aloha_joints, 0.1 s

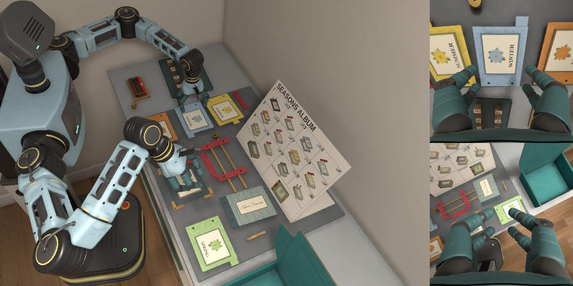R joints 109 74 -77 123 -95 97 -33, 462 -304 329, 49 -9 -87, -18 -98 0, 22, tips 19 -19 131, 19 19 131, -19 19 131, -19 -20 131. L joints 89 44 -95 92 -91 84 -117, 512 196 101, 0 0 -100, -97 -24 0, 78, tips 19 47 131, 19 -47 131, -19 -47 131, -19 47 131. Torso joints 668. Base. Camera 416 -797 1132, 12 60 -79, 99 -15 4
[1.561, 0.762, -1.660, 1.610, -1.583, 1.472, -2.045, 0.70, 0.019, 0.047, 0.131, 0.019, -0.047, 0.131, -0.019, -0.047, 0.131, -0.019, 0.047, 0.131, 1.895, 1.291, -1.346, 2.141, -1.653, 1.696, -0.580, 0.20, 0.019, -0.019, 0.131, 0.019, 0.019, 0.131, -0.019, 0.019, 0.131, -0.019, -0.020, 0.131, 0.668, 0.000, 0.000, 0.000]

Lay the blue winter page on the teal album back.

[1.535, 0.753, -1.672, 1.596, -1.602, 1.443, -2.048, 0.70, 0.019, 0.047, 0.131, 0.019, -0.048, 0.131, -0.019, -0.047, 0.131, -0.019, 0.047, 0.131, 1.895, 1.291, -1.346, 2.140, -1.654, 1.696, -0.580, 0.20, 0.019, -0.019, 0.131, 0.019, 0.019, 0.131, -0.019, 0.019, 0.131, -0.019, -0.020, 0.131, 0.668, 0.000, 0.000, 0.000]
